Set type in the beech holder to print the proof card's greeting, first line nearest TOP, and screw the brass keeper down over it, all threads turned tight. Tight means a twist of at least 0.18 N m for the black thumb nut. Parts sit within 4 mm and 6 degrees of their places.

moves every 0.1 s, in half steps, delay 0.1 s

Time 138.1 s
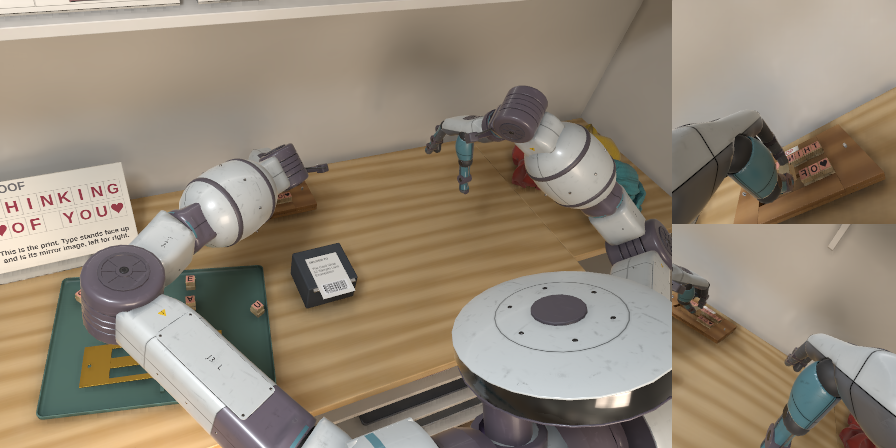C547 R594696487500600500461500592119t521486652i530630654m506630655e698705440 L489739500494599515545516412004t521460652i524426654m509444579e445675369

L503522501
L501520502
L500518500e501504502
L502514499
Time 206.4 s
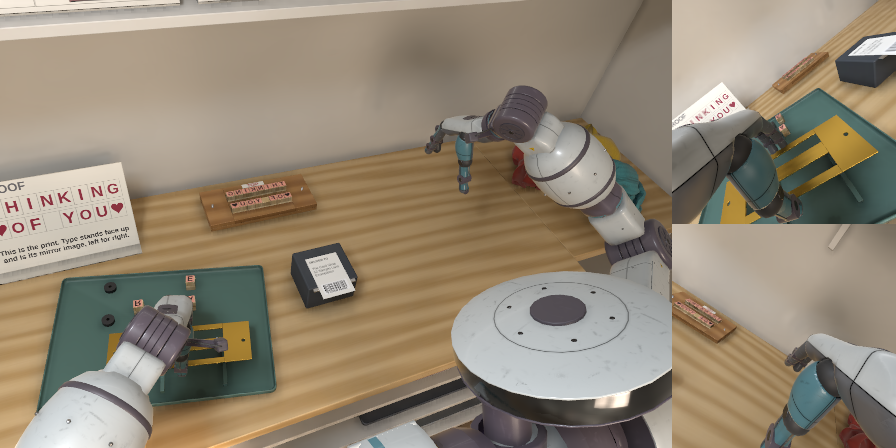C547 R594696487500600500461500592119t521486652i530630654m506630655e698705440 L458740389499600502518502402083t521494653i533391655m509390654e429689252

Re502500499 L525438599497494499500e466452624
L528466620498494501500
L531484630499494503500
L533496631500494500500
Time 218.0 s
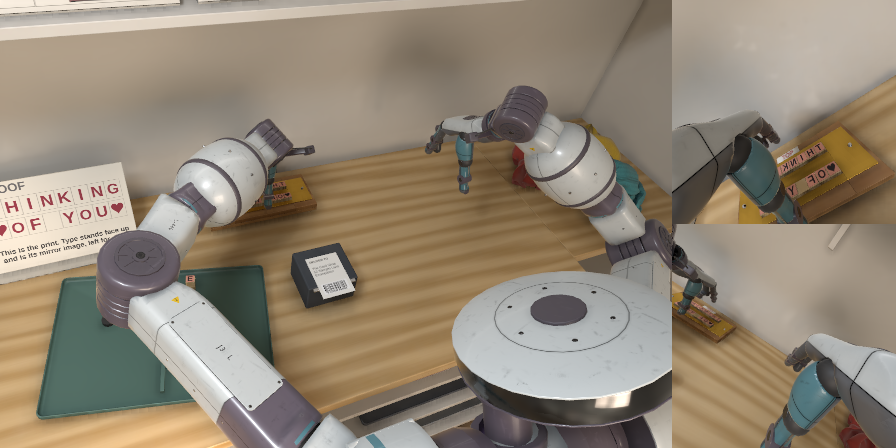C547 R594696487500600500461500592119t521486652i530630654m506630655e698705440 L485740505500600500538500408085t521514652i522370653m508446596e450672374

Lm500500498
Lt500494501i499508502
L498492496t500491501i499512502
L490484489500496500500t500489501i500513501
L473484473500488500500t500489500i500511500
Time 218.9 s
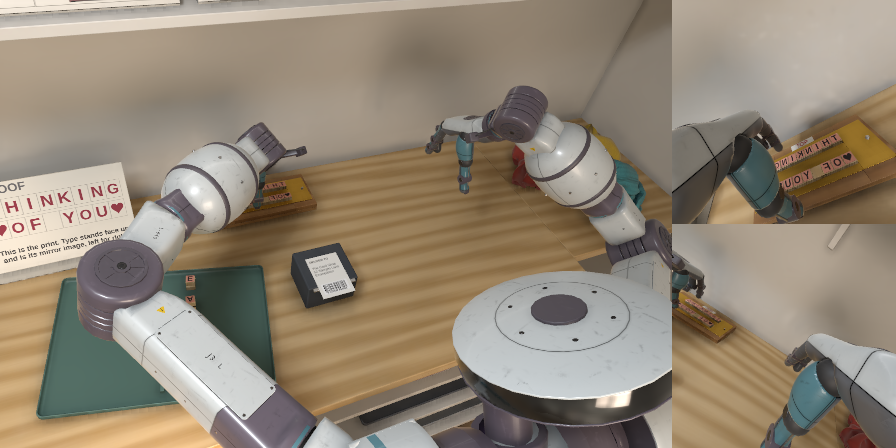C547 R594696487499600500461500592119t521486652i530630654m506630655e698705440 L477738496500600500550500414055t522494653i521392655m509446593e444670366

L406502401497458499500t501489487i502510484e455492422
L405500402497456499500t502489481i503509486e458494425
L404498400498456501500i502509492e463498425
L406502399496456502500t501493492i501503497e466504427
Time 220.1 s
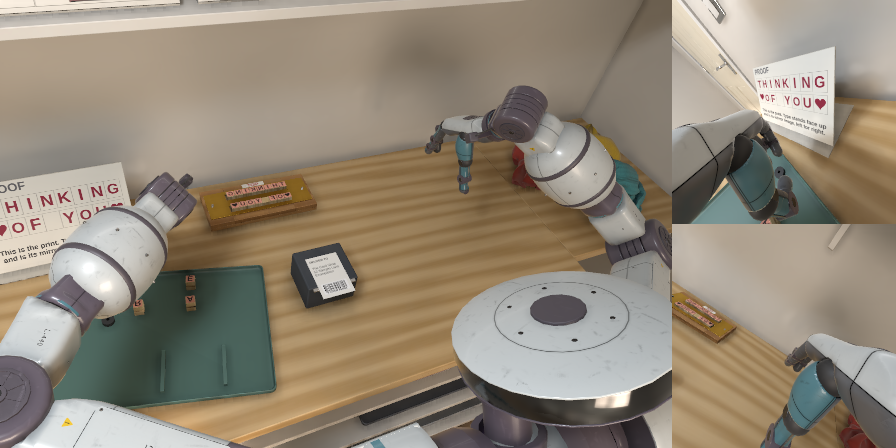C547 R594695487499600500461500592119t521486652i530630654m506630655e698704440 L420737435500600501599500487021t524471633i525414635m509446593e423671318

L470546470498486501500
L488542488
L496528497
L500512500
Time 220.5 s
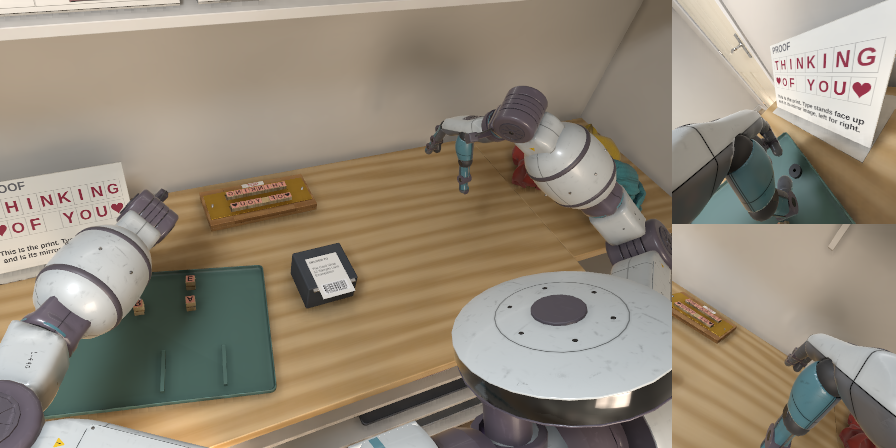C547 R594696487500600500461500592119t521486652i530630654m506630655e698705440 L412746427500600500600500499022t524471633i525413635m509446593e422675313

hold
hold
hold
hold
L497510504e501496506
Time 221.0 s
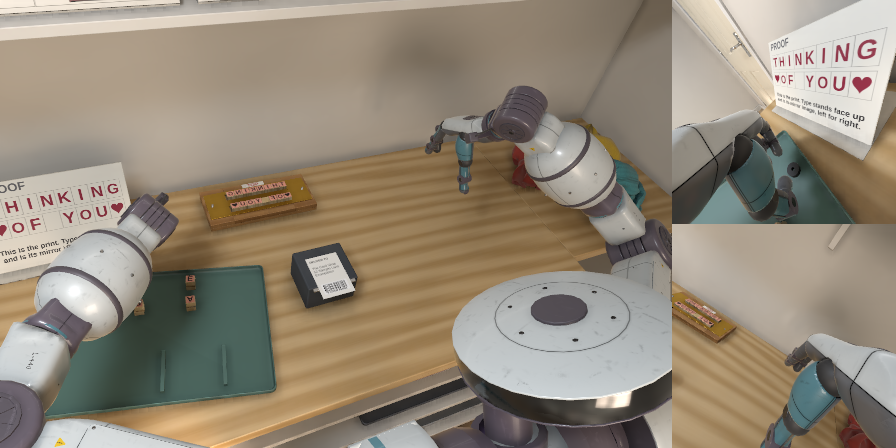C547 R594696487500600500461500592119t521486652i530630654m506630655e698705440 L412747427500600500600500499022t524471633i525413635m509446593e422676313

L492520506e502496508
L489528505
L491528504
L494530501
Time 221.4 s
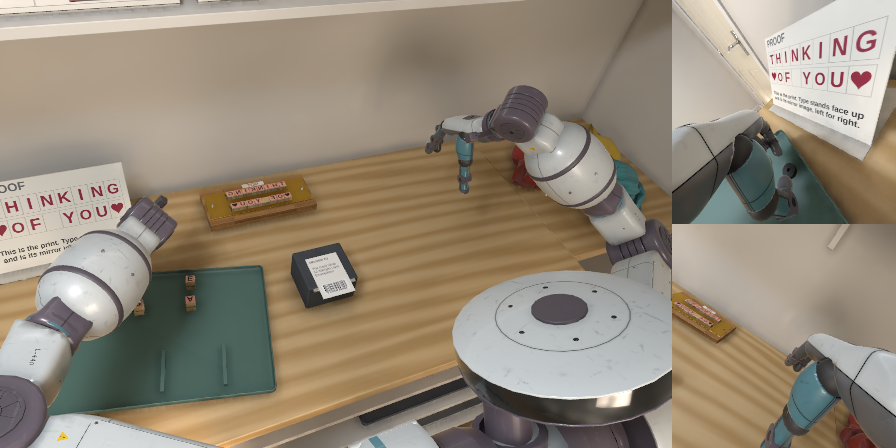C547 R594696487500600500461500592119t521486652i530630654m506630655e698704440 L411751428500600500600500499022t524471633i525413635m509446593e422676315

L498526501501502502500
L500520500
L500516500
L500510500
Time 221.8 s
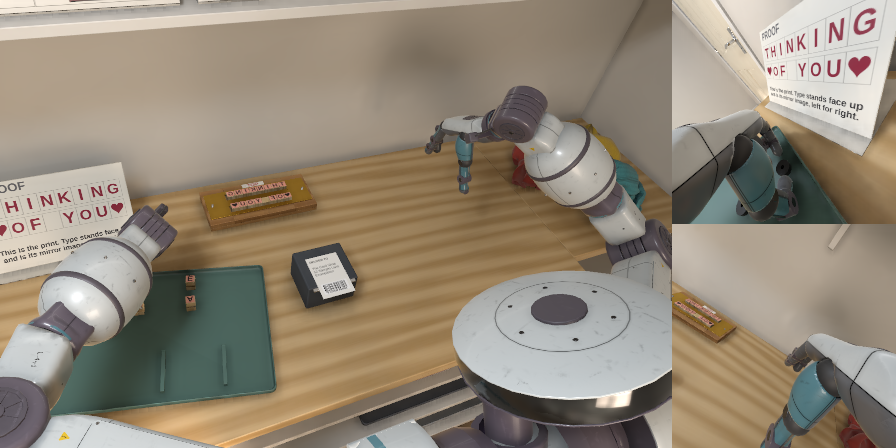C547 R594696487500600500461500592119t521486652i530630654m506630655e698705440 L410756429500600500600500498022t524471633i525413635m509446593e422678315

L500508500
hold
hold
Lt500498500i500501501
Lt500495500i500504501
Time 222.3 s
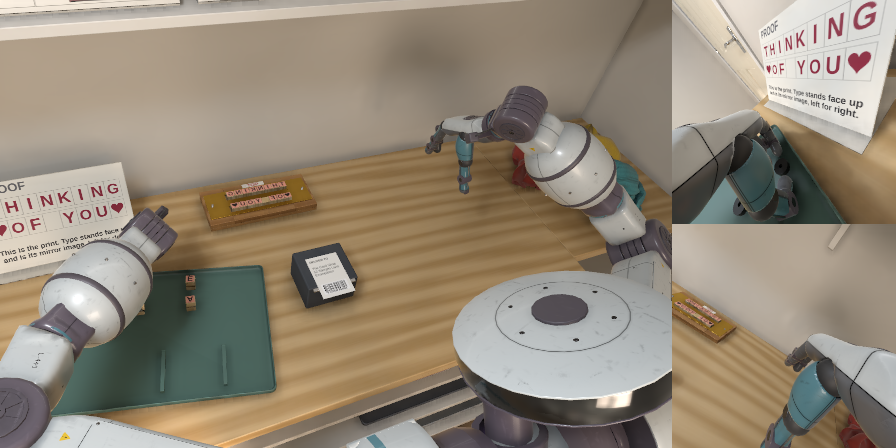C547 R594696487500600500461500592119t521486652i530630654m506630655e698705440 L410758429499600500600501498022t524471633i525413635m509446593e422679315

Lt500491500i501508501
Lt500489500i501511500
Li501510500
Lt500497500i500502500
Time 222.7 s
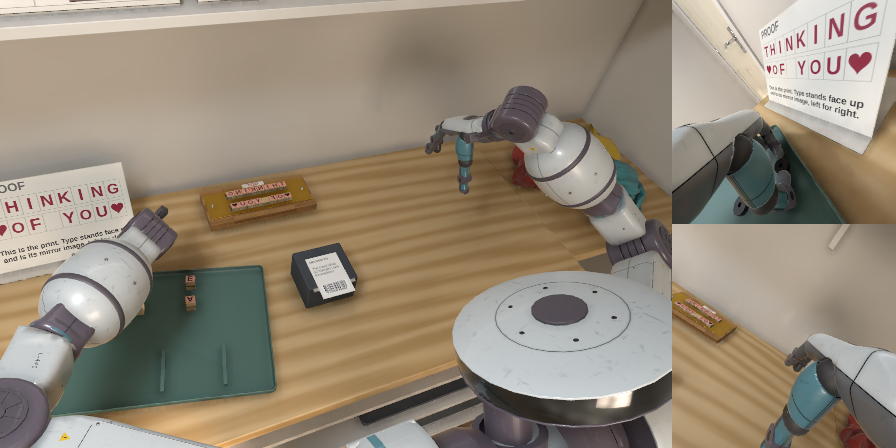C547 R594696487500600500461500592119t521486652i530630654m506630655e698705440 L410757429499600500600501498008t524462634i526421635m509446593e422679315

Lt500506499i500501499
Lt501504498i501503498m500500496
Lt501502498i501504498
Lt501497499i501505499m500500496
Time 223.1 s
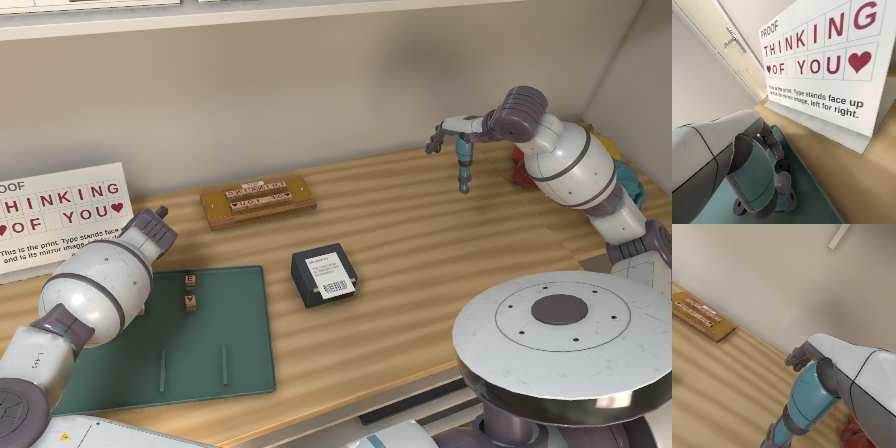C547 R594696487500600500461500592119t521486652i530630654m506630655e698705440 L410758429499600500600501498011t524466633i526422635m509446591e422679315

Lm500500496
Lt500496499i500504499m500500496
Lt500496499i500505499m500500496
Lm500500496
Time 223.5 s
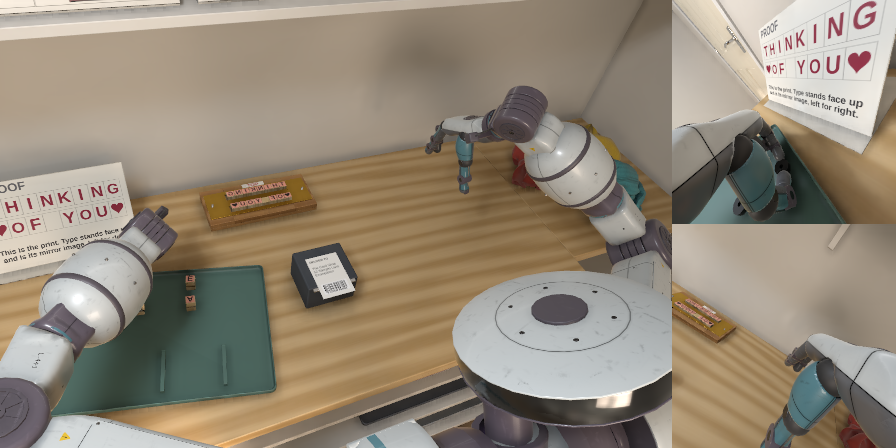C547 R594696487500600500461500592119t521486652i530630654m506630655e698705440 L410758429499600500600501498009t524464633i527424635m509446586e422679315

L500498500t500496499m500500496
L500494500i501505498m500500496
L500490500
L500484500m500499498
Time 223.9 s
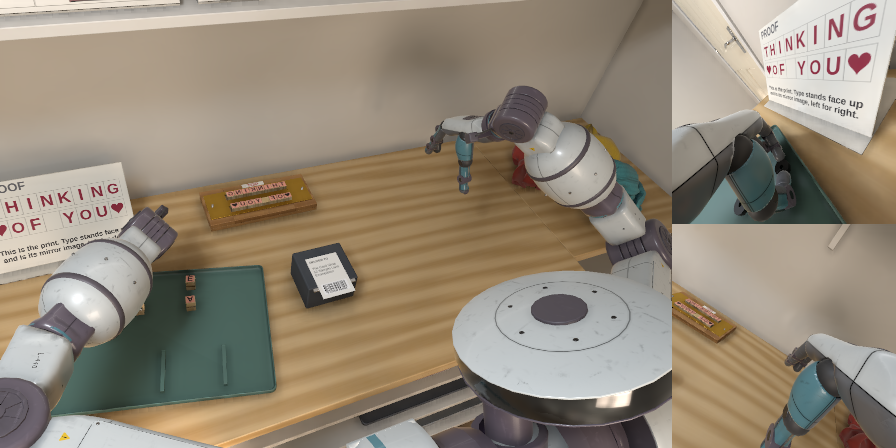C547 R594696487500600500461500592119t521486652i530630654m506630655e698705440 L410757429499600500600501498009t524464633i527425635m509446581e422679315

L500482500
L501476502
L506456508e502480504
L515436517498504501500e504472513
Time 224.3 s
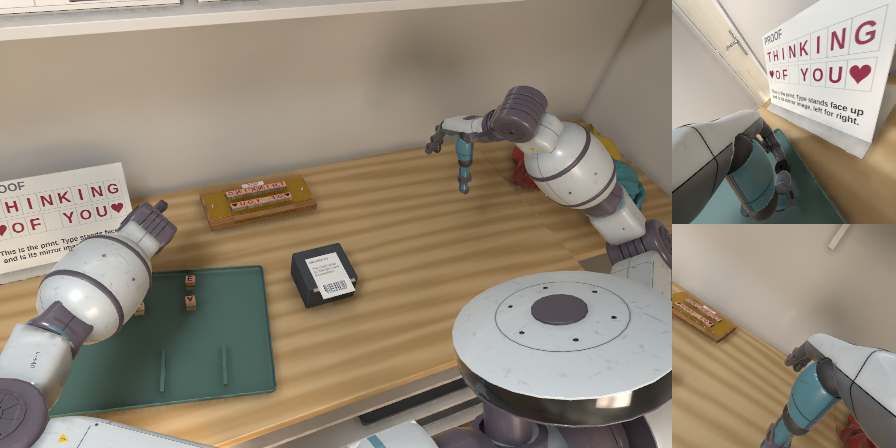C547 R594696487500600500461500592119t521486652i530630654m506630655e698705440 L411752429500600500600500498009t524464633i527425635m509445579e422678315

L530434539497512499500e507474528
L546448562499518498500e512476547
L563472587500522500500e518482572
L575490601500526500500e524484584
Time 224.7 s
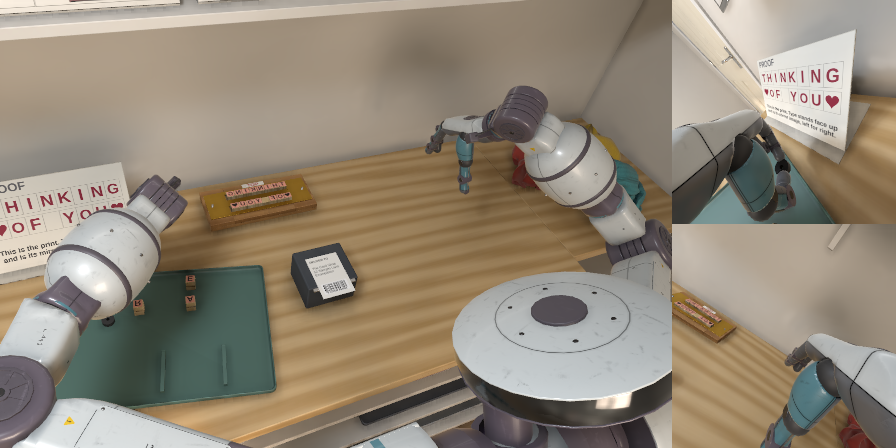C547 R594696487500600500461500592119t521486652i530630654m506630655e698705440 L418740438500600499599500489009t524464633i527425635m509445579e424672320

L581500609500530500500e527490591
L582500611500530500500e534492590
L582500611502530499500e537498593
L581502609502530499500e540500590
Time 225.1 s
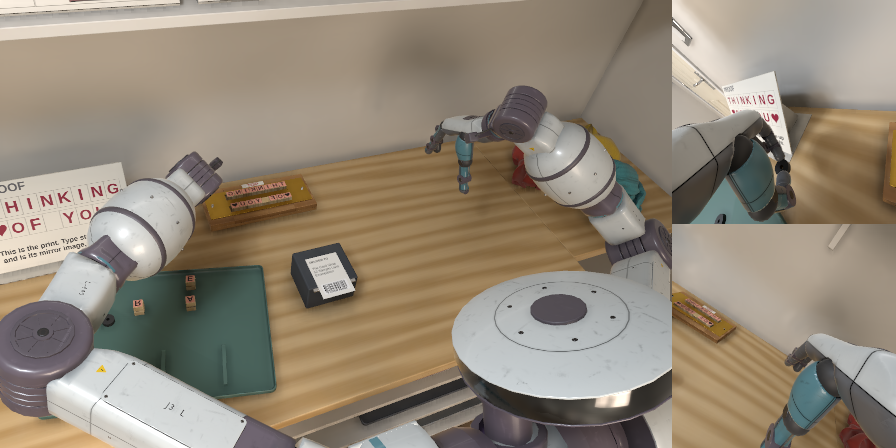C547 R594696487500600500461500592119t521486652i530630654m506630655e698705440 L434740461500600499595500469009t524464633i527425635m509445579e429670339

L578502604502530499500e541500582
L573506598503526501500e542502575
L556518577503520501500
L539530557503516501500
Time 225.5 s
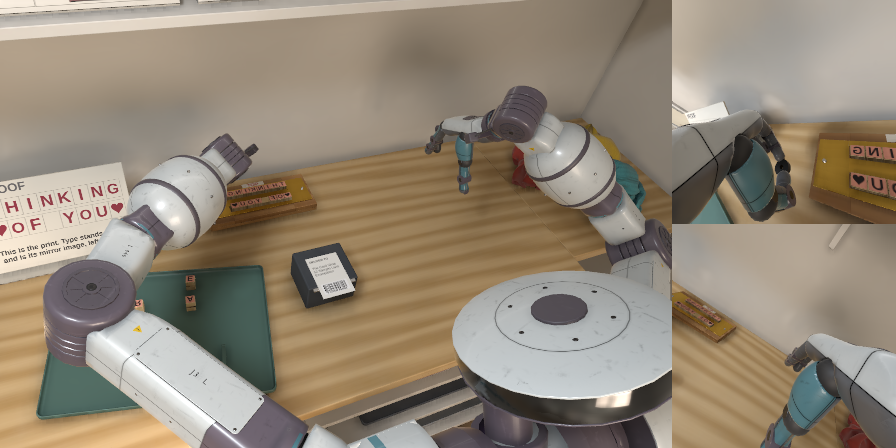C547 R594696487500600500461500592119t521486652i530630654m506630655e698705440 L450741482500600498587499451009t524464633i527425635m509445579e438670357

L519536529
L506526513504504498500
hold
L499504498
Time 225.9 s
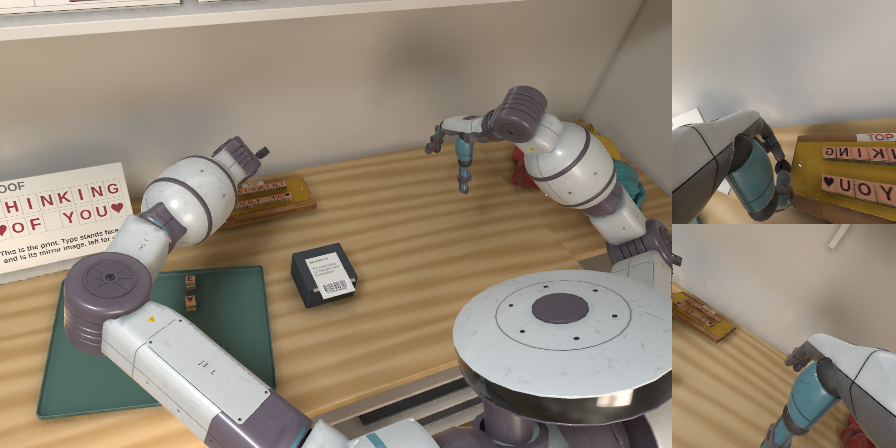C547 R594696487500600500461500592119t521486652i530630654m506630655e699704440 L454747488500600499584499446009t524464633i527425635m509445579e442673364

hold
hold
hold
hold
hold
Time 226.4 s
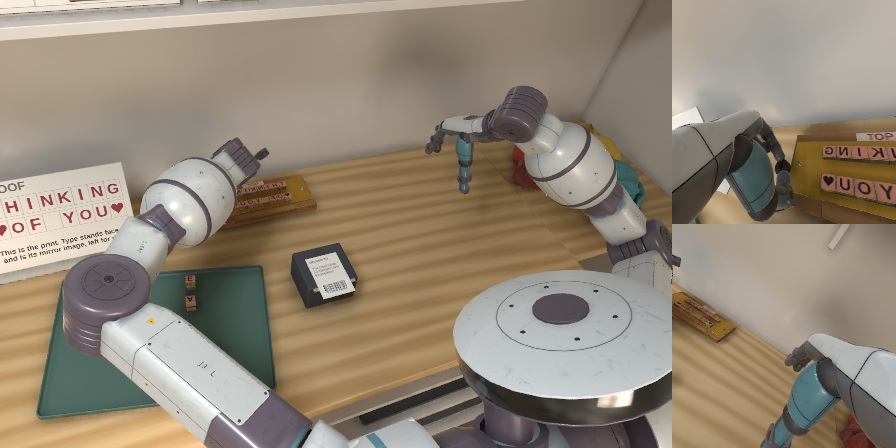C547 R594696487500600500461500592119t521486652i530630654m506630655e699704440 L454747488500600500584500446009t524464633i527425635m509445579e441674363

L505500511
L511500522
L513504527
L510508524
L508510516
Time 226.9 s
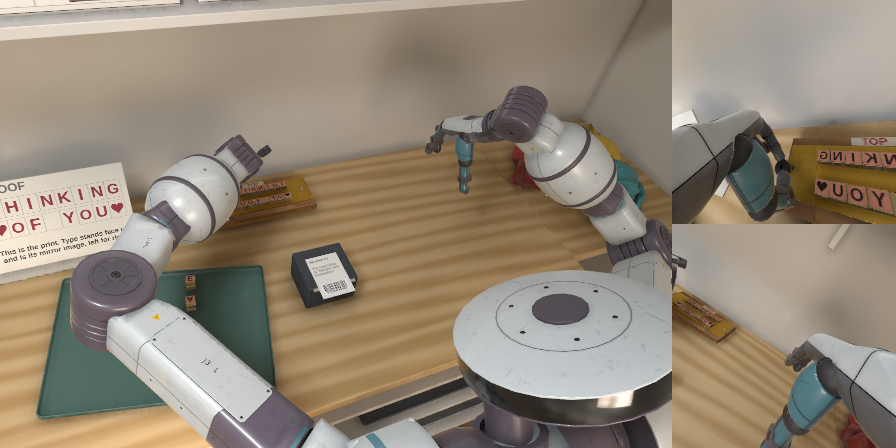C547 R594696487500600500461500592119t521486652i530630654m506630655e699704440 L455747491500600500584499446009t524464633i527425635m509445579e444674366

L504510509e507498510
L502508504
L500506500
L500504500
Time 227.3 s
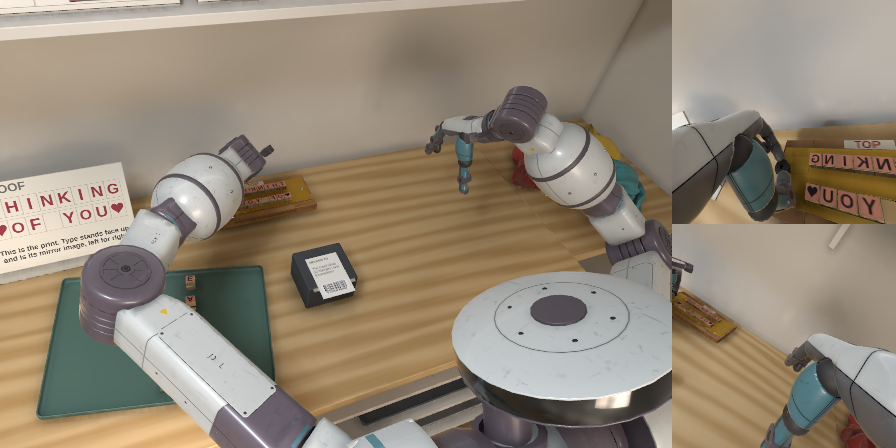C547 R594696487500600500461500592119t521486652i530630654m506630655e698705440 L456749493500600500584500446009t524464633i527425635m509445579e445675369

L500506500
hold
L500504500
hold
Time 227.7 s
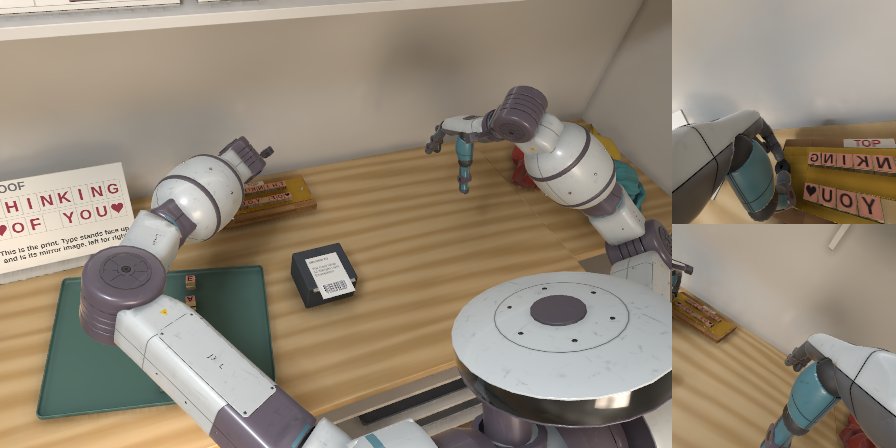C547 R594696487500600500461500592119t521486652i530630654m506630655e698705440 L456750493500600500584500446009t524464633i527425635m509445579e445675369

hold
L500502500
hold
L500500500500510500500
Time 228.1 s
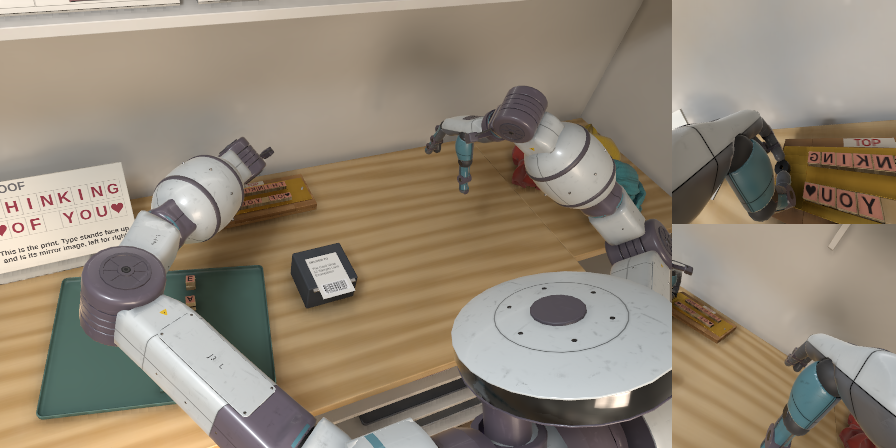C547 R594696487500600500461500592119t521486652i530630654m506630655e698705440 L456751493500600500584500446009t524464633i527425635m509445579e445675369

L500500500500520500500
L500500500500530500500
L500500500500536500500
L501500502500540500500e481498471
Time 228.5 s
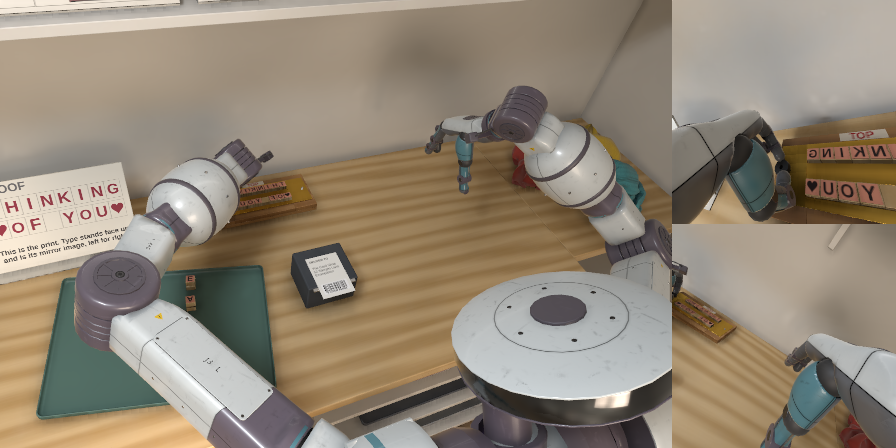C547 R594696487500600500461500592119t521486652i530630654m506630655e698705440 L456751493500600499577500436009t524464633i527425635m509445579e443676366

L501500502500540500500
L500500500502540499500
L498500501502540499500
L499500503502538499500
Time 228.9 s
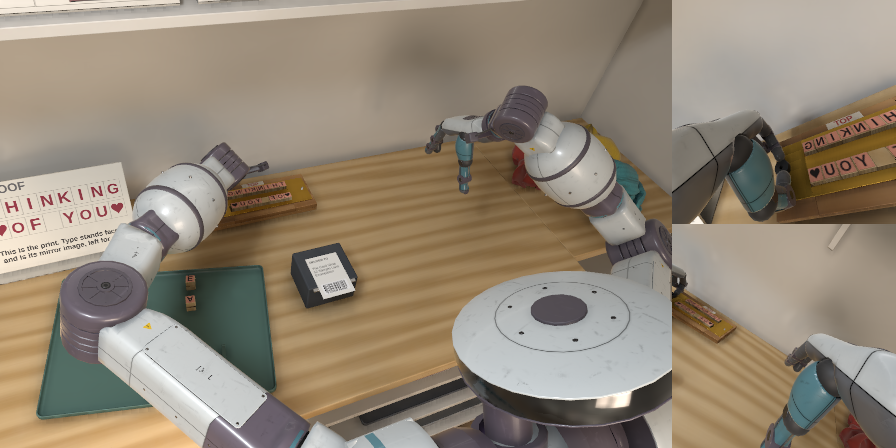C547 R594696487500600500461500592119t521486652i530630654m506630655e698705440 L456751494499600499556500417009t524464633i527425635m509445579e440676361

L501500502500538500500
L501500502499540498500e491506487
L499500503499540498500
L498500501502540499500
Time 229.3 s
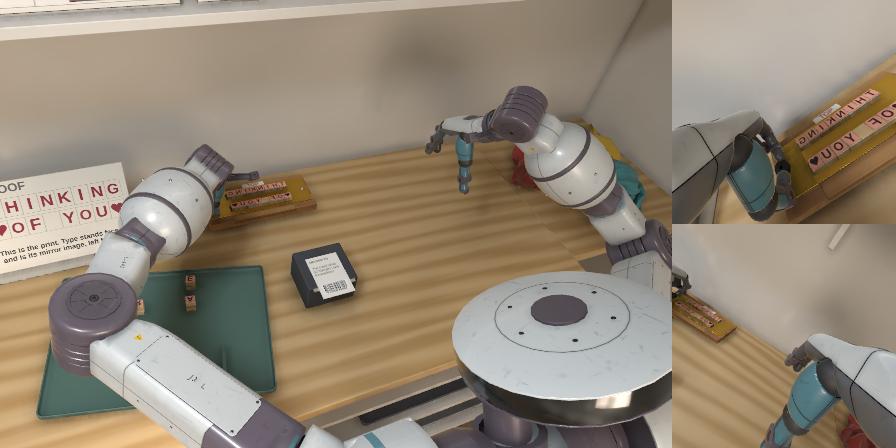C547 R594696487500600500461500592119t521486652i530630654m506630655e698705440 L456751494499600499530499405009t524464633i527425635m509445579e437678358

L500500500502540499500
L501500502501538497500
L501500502499538498500e500514500
L501500502500538500500
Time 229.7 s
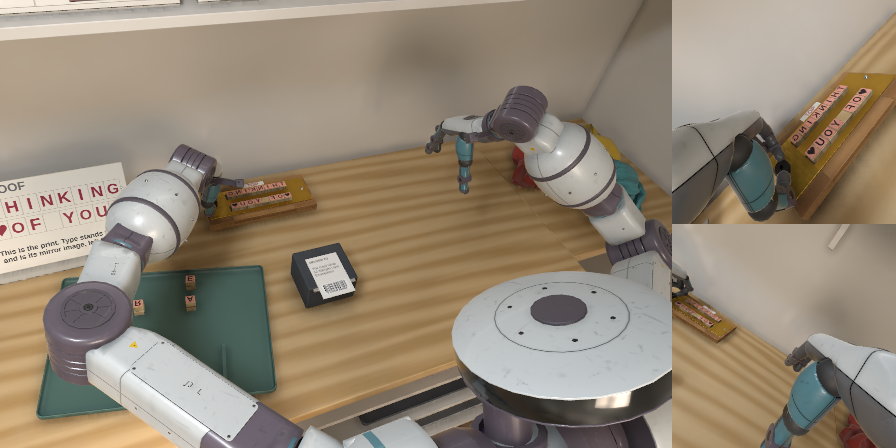C547 R594696487500600500461500592119t521486652i530630654m506630655e698705440 L457751494500600500502500400009t524464633i527425635m509445579e436682356

L501500502500536500500
L500500500499522498500
hold
L500500500500502500500
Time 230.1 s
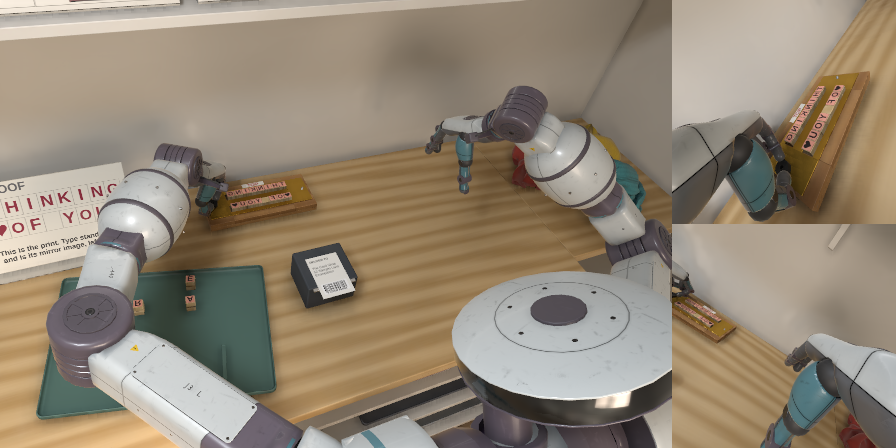C547 R594696487500600500461500592119t521486652i530630654m506630655e698705440 L457751494500600500479500402009t524464633i527425635m509445579e437685357

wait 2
Lt501497499i501503499
Lt500499500i500501500
Lt500501500i500499500
hold
Li500499499
Lt500501500
Lt500504500i500497500
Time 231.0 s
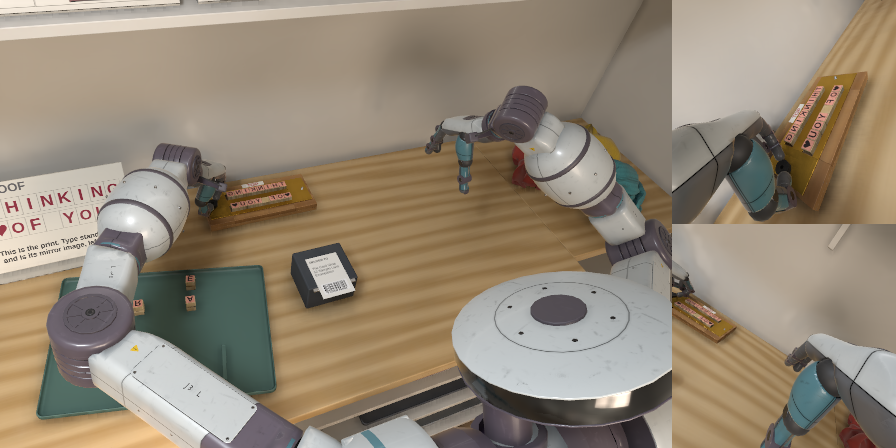C547 R594696487500600500461500592119t521486652i530630654m506630655e698705440 L457751494500600500478500403011t525465634i527423635m509445579e437685357

Lt500508500i499492500m500501504
Lt500506500i499492500m500500507
Lt500501500m500500507
Lt499497500m500500508
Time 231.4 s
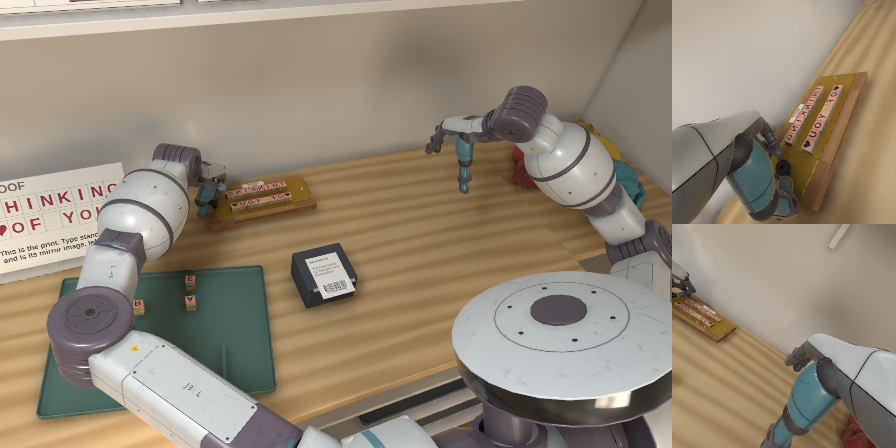C547 R594696487500600500461500592119t521486652i530630654m506630655e698705440 L457751494500600500478500403022t525472633i526415635m509445584e437685357

L500498500m500500506
L500494500m500500505
L500486500
L500476500
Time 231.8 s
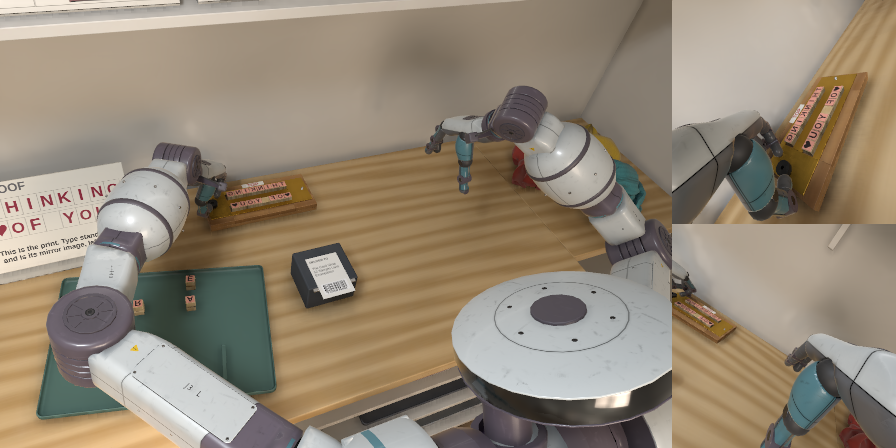C547 R594696487500600500461500592119t521486652i530630654m506630655e698705440 L457750494500600500478500403019t524469634i526414635m509445592e437685357

L496454493
L492438479e489466478
L476444452
L463466425t500502500i499498500
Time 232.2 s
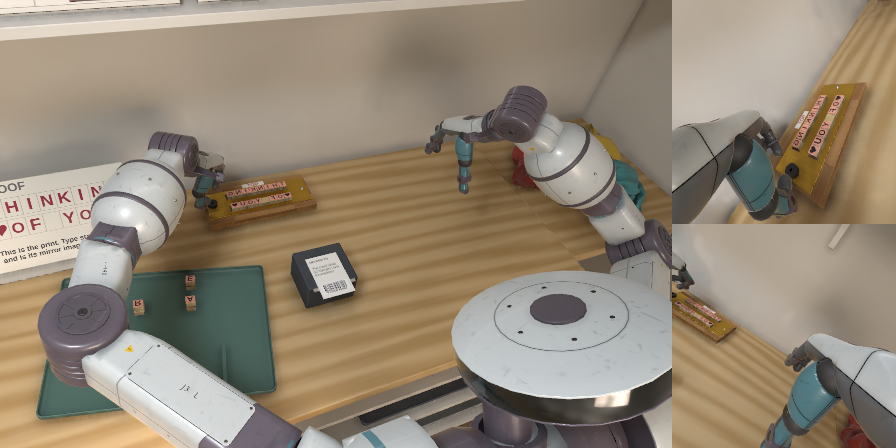C547 R594696487500600500461500592119t521486652i530630654m506630655e698705440 L456740492499600500478500403019t524469633i526414635m509445592e436681355

L449488401
L441498386e455500386
L437502377e458504380
L438500375e466504376
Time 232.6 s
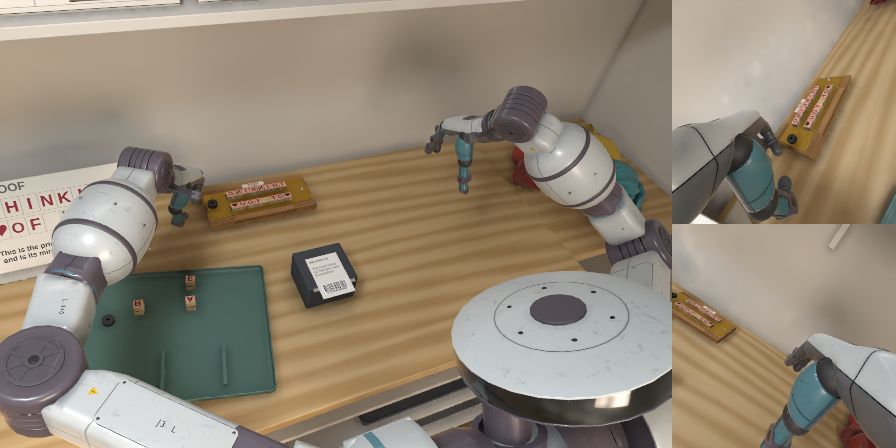C547 R594696487499600500461500592119t521486652i530630654m506630655e698705440 L445737471499600501478500402022t524471633i525413635m509445592e427680336

L437500373
L435500374
L435504374496500497500
L436504375
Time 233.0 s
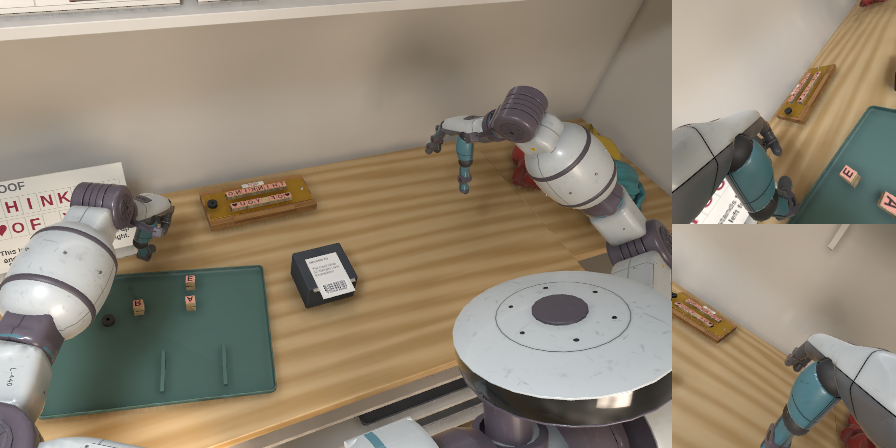C547 R594696487499600500461500592119t521486652i530630654m506630655e698705440 L432737445499600501478501402022t524471633i525412635m509445592e421682309

L438502375
L440502378
L445506389
L450518404
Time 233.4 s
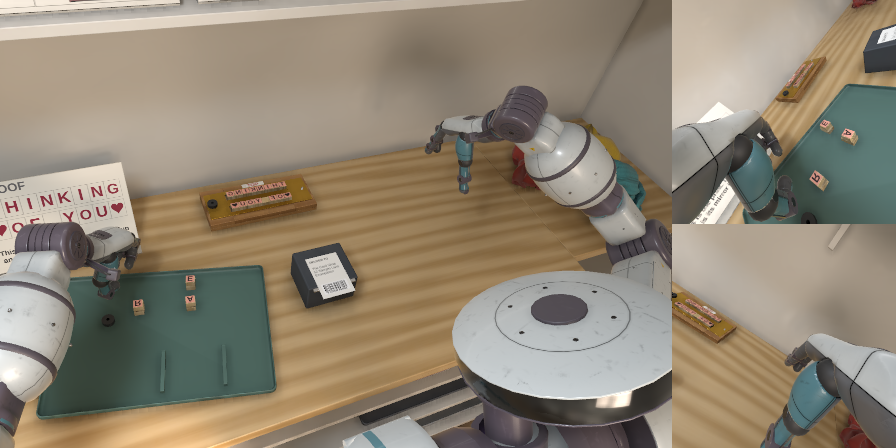C547 R594696487499600500461500592119t521486652i530630654m506630655e698705440 L420737420499600500478500402022t524471633i525412635m509445592e421685285

L464536433
L479548461
L492544484
L496528493
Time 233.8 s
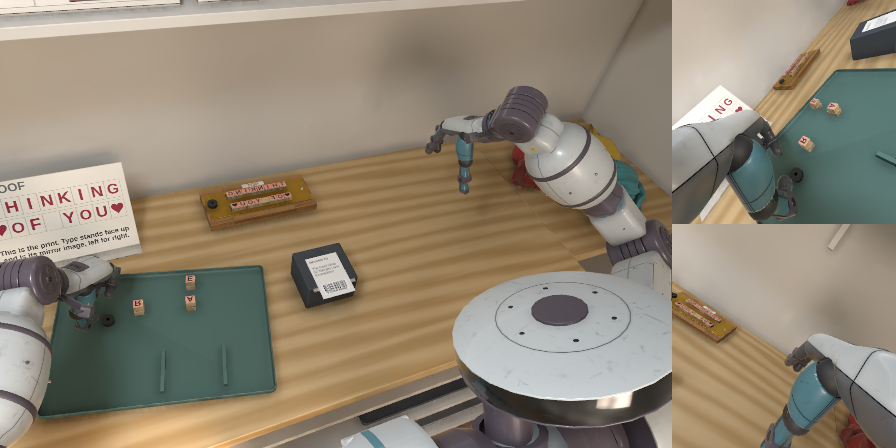C547 R594696487500600500461500592119t521486652i530630654m506630655e698705440 L414745407500600500478500403022t524471633i525412635m509445592e423687272

L499512498
hold
hold
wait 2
L503512505
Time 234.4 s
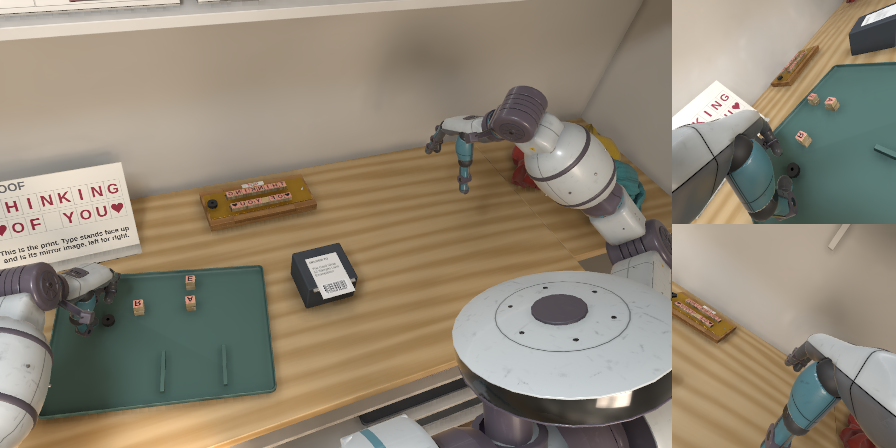C547 R594696487500600500461500592119t521486652i530630654m506630655e698705440 L413747407500600499478499402022t524471633i525412635m509445592e423687271

L504522509500502500500
L504530509
L504530507
L504530504e498498505
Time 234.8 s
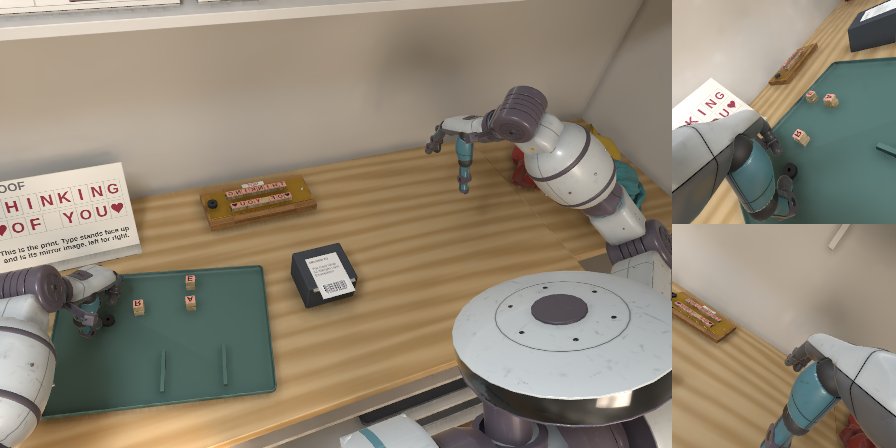C547 R594696487500600500461500592119t521486652i530630654m506630655e698705440 L414752408500600499477499403022t524471633i525412635m509445592e423688273

L503526501e499498503
L501518502e499498503
L500516500
L500510500
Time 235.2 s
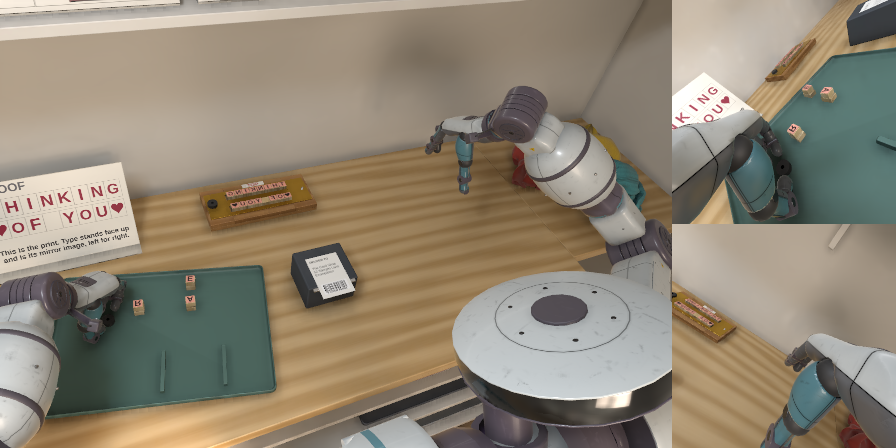C547 R594696487500600500461500592119t521486652i530630654m506630655e698705440 L415757409500600499477499403022t524471633i525412635m509445592e423688274

L500508500
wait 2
Lt500498500i500501501
Lt500495500i500504501
Lt501491500i501508501
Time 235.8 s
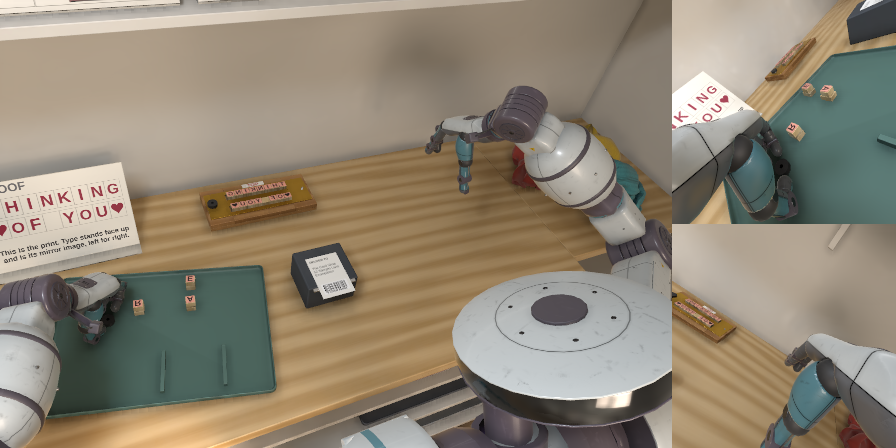C547 R594696487500600500461500592119t521486652i530630654m506630655e698705440 L415757409500600500477500403021t524471633i525413634m509445592e423688274

Lt500489500i501511501
Li501511500
Li501505500
Lt500506499i500501499
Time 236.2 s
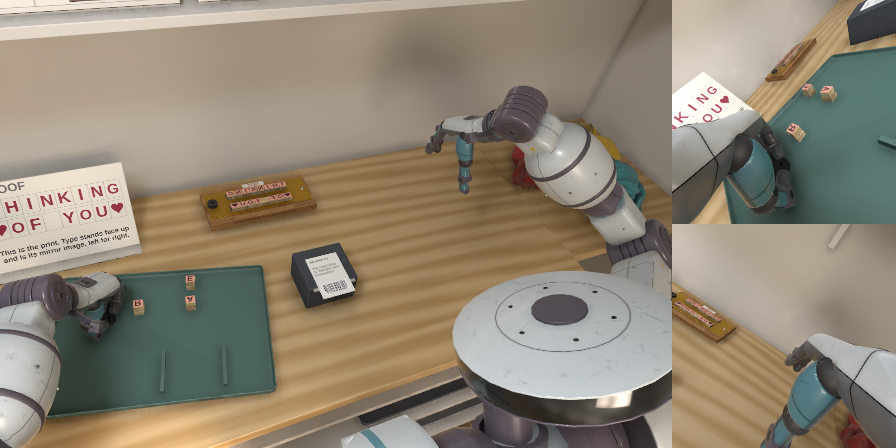C547 R594696487500600500461500592119t521486652i530630654m506630655e698705440 L415757409500600500477500403008t524461634i526421636m509445592e423688274

Lt501504498i501503498m500500497
Lt501502498i501504498m500501496
hold
Lt500497499i500505499m500500496
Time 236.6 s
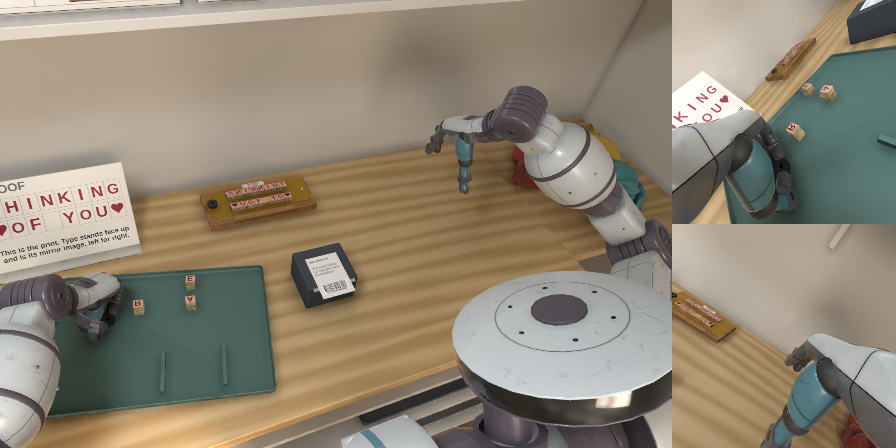C547 R594696487500600500461500592119t521486652i530630654m506630655e698705440 L415758409500600500477500403011t524465633i527423634m509445590e423688274

Lt500496499m500500496
Lm500500496
Lt500496499i501505499m500500496
L499500498m500500496
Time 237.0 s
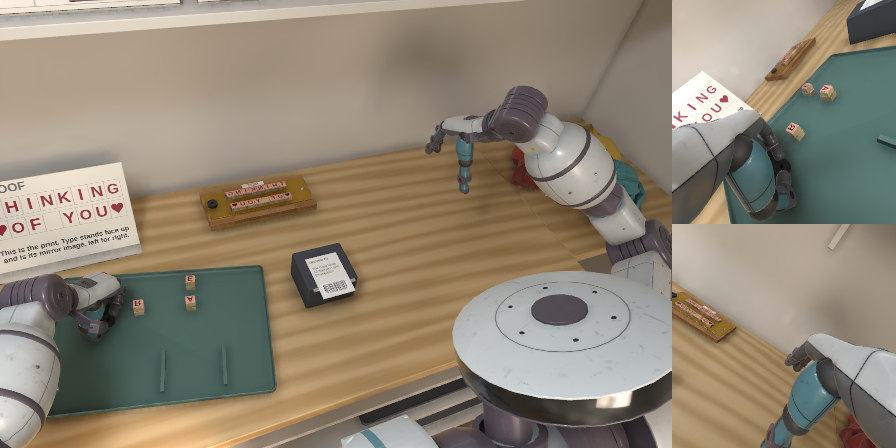C547 R594696487500600500461500592119t521486652i530630654m506630655e698705440 L415758409500600499477500403009t525464633i526424635m509446585e423688274

L500496500m500500496
L500490500
L500484500m500499498
L500482500
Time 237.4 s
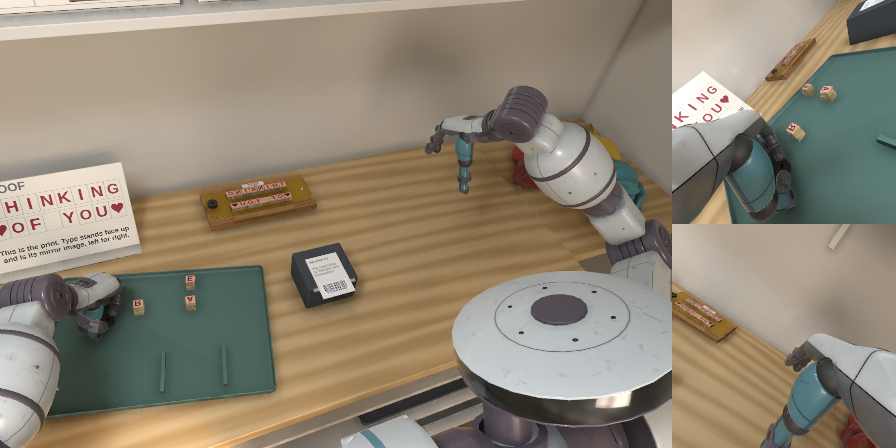C547 R594696487500600500461500592119t521486652i530630654m506630655e698705440 L415757409500600499477499403009t525464633i527424635m509446580e423688274

L503476501
L507456505
L514436515500496500500
L532434533500488500500
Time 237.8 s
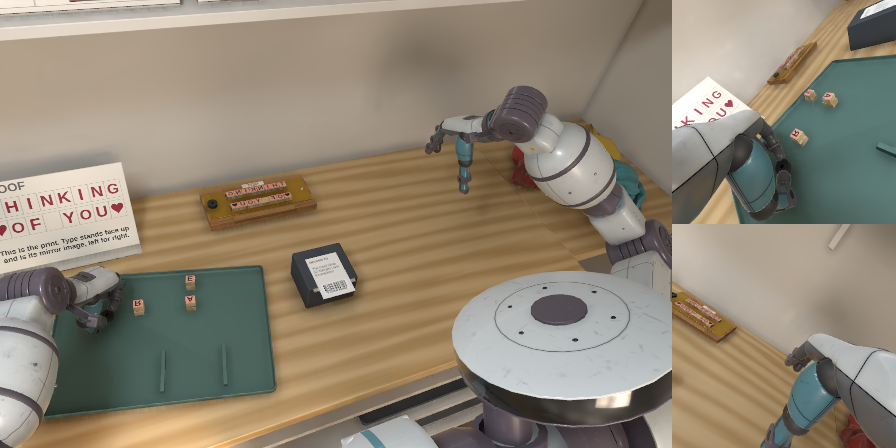C547 R594696487500600500461500592119t521486652i530630654m506630655e698705440 L415751409500600499477500403009t525464633i527424635m509445579e423687273

L551448553500482500500
L569470573500476500500e491484558
L581488587500470500500e492484573
L590498596500468500500e492484589
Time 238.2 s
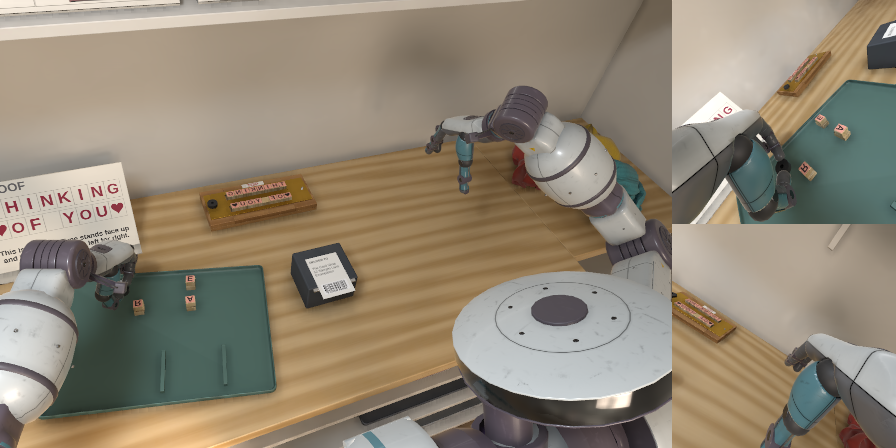C547 R594696487500600500461500592119t521486652i530630654m506630655e698705440 L424740419500600499489499401009t525464633i527424635m509445579e422685280

L594500599500466500500e496486605
L595500598501466502500e500484609
L595502598501466502500e507486617
L594500599501466502500e515488629
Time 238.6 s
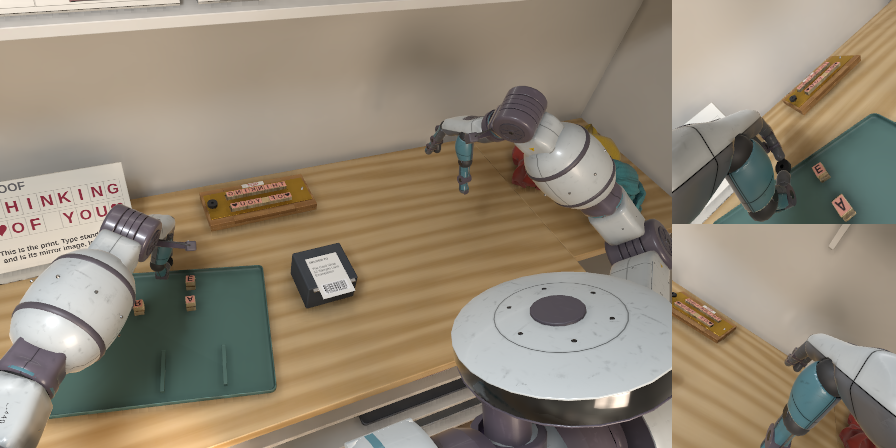C547 R594696487500600500461500592119t521486652i530630654m506630655e698705440 L443740439501600499513499401009t525464633i527424635m509445579e421682301

L593502597501466502500e523484632
L593502597501466502500e532488636
L594500599501466502500e543486641
L595504598501466502500e554490645
